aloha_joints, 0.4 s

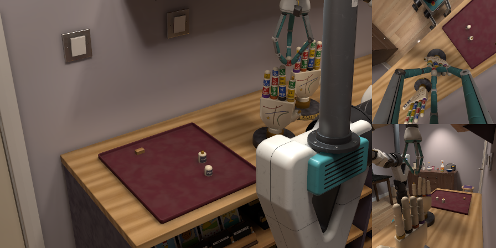R joints 144 68 -110 108 114 -108 22, 496 -407 299, 0 1 -100, 95 31 0, 12, tips 0 -13 198, 11 7 199, -11 6 199. Torso joints 264. Base. Camera -454 647 873, 71 -51 -49, -59 -81 -1
[2.515, 1.189, -1.916, 1.882, 1.997, -1.885, 0.392, 0.07, 0.000, -0.013, 0.198, 0.011, 0.007, 0.199, -0.011, 0.006, 0.199, 0.264, 0.000, 0.000, 0.000]

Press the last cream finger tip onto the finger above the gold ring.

[2.511, 1.225, -1.927, 1.864, 1.954, -1.899, 0.270, 0.00, 0.000, -0.002, 0.195, -0.005, -0.002, 0.192, 0.005, -0.003, 0.192, 0.264, 0.000, 0.000, 0.000]
